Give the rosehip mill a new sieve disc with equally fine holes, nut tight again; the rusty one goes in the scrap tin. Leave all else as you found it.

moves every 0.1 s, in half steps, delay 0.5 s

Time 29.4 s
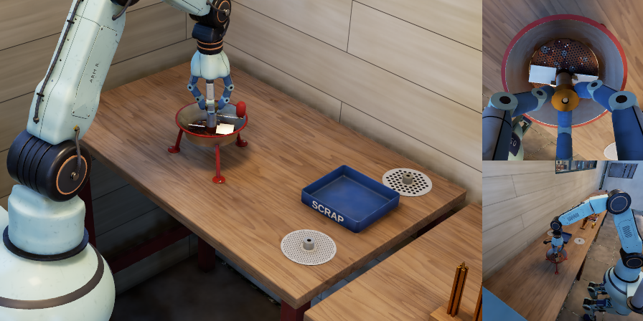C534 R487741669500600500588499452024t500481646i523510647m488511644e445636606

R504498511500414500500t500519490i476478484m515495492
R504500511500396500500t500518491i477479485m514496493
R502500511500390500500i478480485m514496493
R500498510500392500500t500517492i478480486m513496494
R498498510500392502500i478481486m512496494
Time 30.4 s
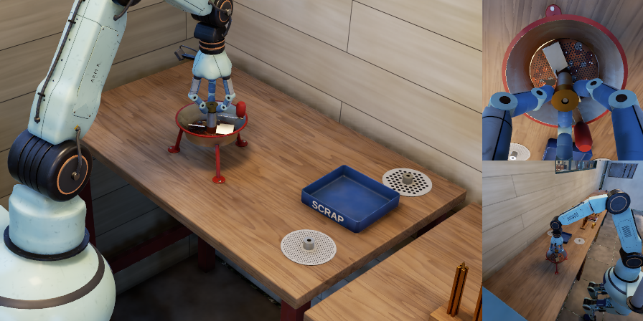C534 R488741669500600500568500573025t500480646i523510647m486511645e445637607

R491500502500390500500
R492500500500392502500t501517492i480482487m512497495
R492498498498392502500
R492498498498390502500
R493498496498390502500
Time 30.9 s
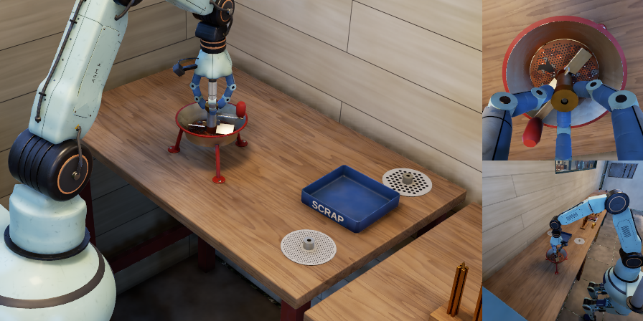C534 R489740671501600500471500596025t500480647i522510647m485510645e445637607

R495498495498388500500t501517492i479482487m511497495
R495498495500390500500t501517492
R497498493500390502500t501517492m510497496
R499498494498392502500t501517492
R499498494498396500500t501517492i480482487
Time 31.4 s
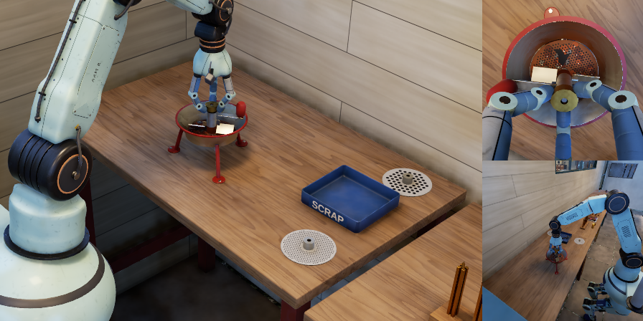C534 R488740671500600500406500534025t500480647i522510647m485510645e445637607

R501498494500436500500t501517492
R503498496500476500500t501517492
Rt501517492i480482487
Rt501517492
Rt501513494i484487491m508498497
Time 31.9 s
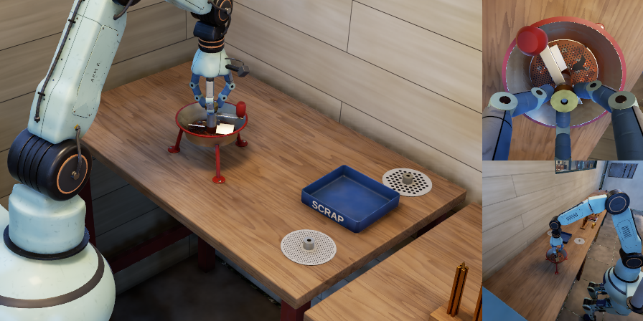C534 R487740671500600500421500439025t500480647i521511647m485510645e445637607

R503500496498504498500t500504498i494495497m503499499
R503500496498508498500t500499500i501500500m499501500
R503500496500522500500t500497500i503501500m497502500
R503500496500542500500t500495500i505502500m496503500
R502500498500572500500t500494500i505503500m494503501
R500500500500598500500t500495500i501502500m494503501
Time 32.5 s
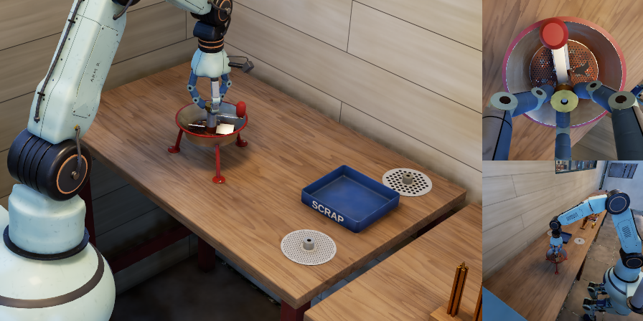C534 R487740671500600500428500431025t500480647i521511647m484510645e445637607

R500500500500608500500
R500500500500610500500
R500500500500610498500m499500500
R500500500500610498500
R500500500502610500500
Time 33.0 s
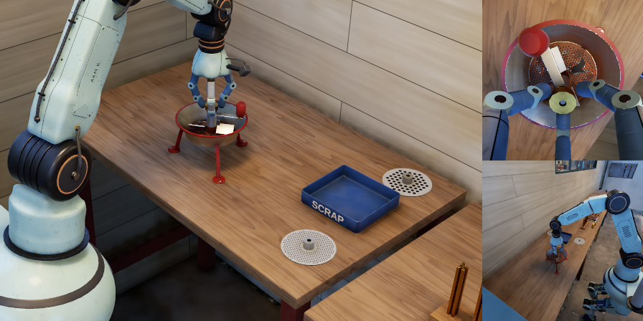C534 R488740670500600500406500467038t500473647i526514647m479513646e445637607

R500500500502610500500
R500500500500610500500
R500500500500608500500
R500500500500610500500
R500500500500608500500
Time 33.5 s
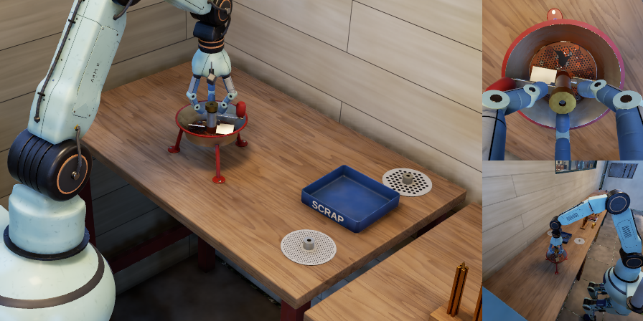C534 R488740670501600500423500564041t500472647i525514647m475514647e445636607

R500500500500610500500
R500500500502610500500
R500500500502610498500
R500500500500610498500
R500500500500608500500
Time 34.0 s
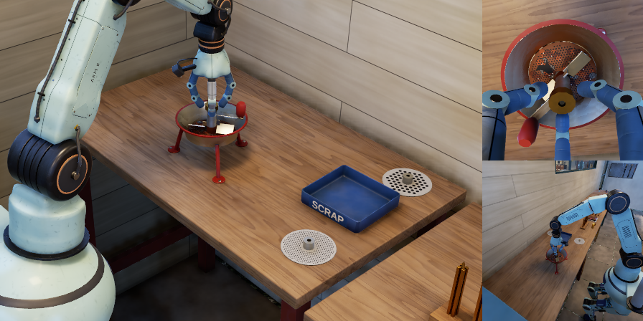C534 R488740670500600500516500599041t500472647i525514647m475514647e445637607

R500500500500608500500
R500500500500608500500
R500500500502610500500
R500500500502610498500
R500500500500610498500
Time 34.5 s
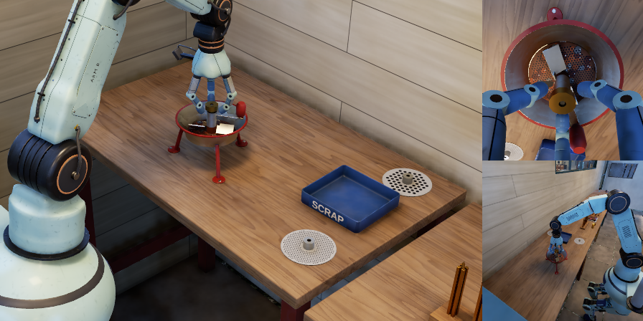C534 R488740670500600500596500527041t500472647i525514647m475514647e445637607

R500500500500610500500
R500500500500602500500
R500500500500564500500
R500500500500524500500
hold
